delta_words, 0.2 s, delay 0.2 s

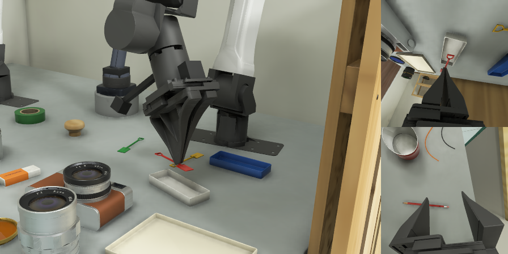R -600 202 857, 5 92 -40, -57 -30 -76, 75. L -10 270 647, 30 82 -48, 77 9 63, 1. Camera 1218, 1 33 95, 100 -4 0

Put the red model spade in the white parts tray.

L right 4 down 9 near 4 tipaway 1 ccw 1 tipright 1 close 1
